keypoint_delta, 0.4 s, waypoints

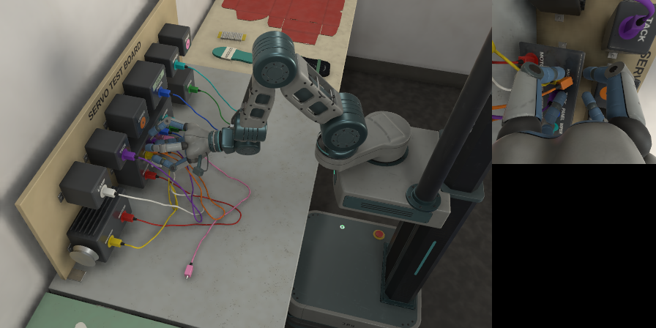R -242 966 891, -98 19 7, -10 -77 63, 52, tips 0 -35 157, 35 0 157, 0 36 157, -35 0 158. Base. Camera 1932, 1 76 65, 100 -1 0

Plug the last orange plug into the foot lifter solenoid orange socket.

R502509500495479507502497490t500507500i493500500m500493500r507500500 B500500500
